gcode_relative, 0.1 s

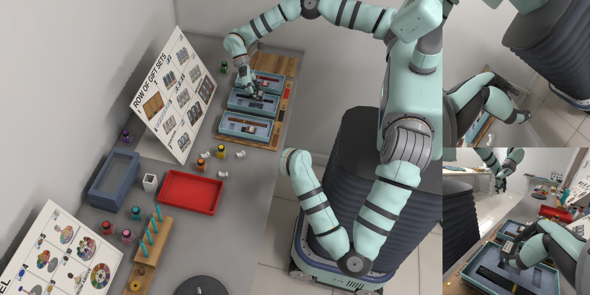R 497 -111 96, -57 -1 -82, -2 100 0, 16, tips 13 20 104, 14 59 106, 5 38 53. L 291 198 92, 5 -1 -100, 19 98 0, 23, tips 13 -15 104, 13 -64 106, 6 -37 62. Base. Camera 329 938 1142, 17 -58 -79, -96 -28 0

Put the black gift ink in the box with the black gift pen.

T1 G91 G1 X-0.2 Y0.1 Z-1.0 A0.4 B-0.6 C-0.3 S1.0
T2 G91 G1 X0.0 Y0.0 Z0.0 A0.0 B0.0 C0.0 S22.8
